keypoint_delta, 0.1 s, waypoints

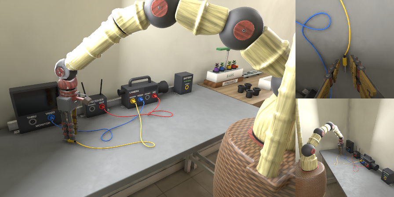R -313 478 744, -5 100 1, -20 0 -98, 30. Base. Camera 529, 1 39 92, 100 -2 0

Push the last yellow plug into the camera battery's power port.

R501528498500499501499500501 B500499500
